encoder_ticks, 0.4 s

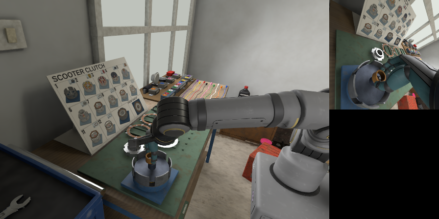R joints 100 -47 120 75 3 71 81, 483 256 923, 0 0 -100, 64 -77 0, 26, tips 13 20 104, 20 59 106, 6 58 105. Torso joints 454. Base. Camera 303 620 1279, 35 -82 -45, -90 -42 7
3186,1510,3408,2904,2087,2851,2971,26,13,20,104,20,59,106,6,58,105,454,0,0,2048

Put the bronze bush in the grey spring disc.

3151,1510,3391,2943,2074,2820,2995,11,14,31,102,19,53,104,6,53,104,454,0,0,2048
